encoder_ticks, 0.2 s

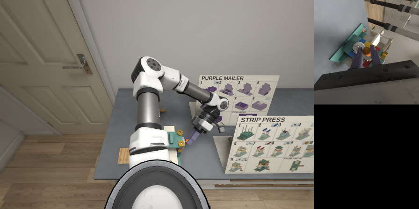R joints -10 100 119 105 50 102 20, 496 -149 108, -58 59 -57, -71 -1 71, 21. Torso joints 687. Base. Head 0 50. Camera 247 0 674, 64 0 -77, 0 -100 0
1933,3190,3401,3244,2612,3207,2277,21,687,0,0,2048,2049,2618

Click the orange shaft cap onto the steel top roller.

1937,3188,3400,3241,2611,3208,2276,0,687,0,0,2048,2049,2617
